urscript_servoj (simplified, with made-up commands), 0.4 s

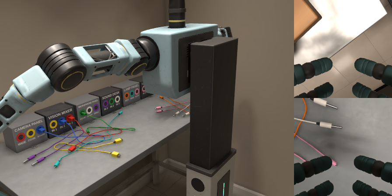R joints 29 85 -49 132 73 -78 -58, 333 -309 142, 0 0 -100, -26 97 0, 24, tips 19 -20 109, 19 20 109, -19 20 109, -19 -20 109. L joints 44 104 -95 66 127 -52 -2, 178 720 94, 1 -1 -100, -64 -77 0, 24, tips 19 21 109, 19 -20 109, -19 -20 109, -19 20 109. Torso joints 833. Base. Camera -559 895 641, 62 -71 -33, -77 -64 -4
right: servoj([0.5066, 1.4844, -0.8510, 2.3006, 1.2826, -1.3685, -1.0171])
right: rq_move(201)
right: set_thumb([0.019, -0.020, 0.109])
right: set_index([0.019, 0.020, 0.109])
right: set_middle([-0.019, 0.020, 0.109])
right: set_ring([-0.019, -0.020, 0.109])
left: servoj([0.7687, 1.8217, -1.6587, 1.1476, 2.2246, -0.9093, -0.0365])
left: rq_move(200)
left: set_thumb([0.019, 0.021, 0.109])
left: set_index([0.019, -0.020, 0.109])
left: set_middle([-0.019, -0.020, 0.109])
left: set_ring([-0.019, 0.020, 0.109])
set_torso([0.833])
set_base([0.000, 0.000, 0.0000])

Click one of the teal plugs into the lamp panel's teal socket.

right: servoj([0.5069, 1.4832, -0.8510, 2.3006, 1.2818, -1.3703, -1.0164])
right: rq_move(200)
left: servoj([0.7653, 1.8076, -1.6601, 1.1169, 2.2315, -0.9128, -0.0088])
set_base([0.000, 0.000, -0.0003])
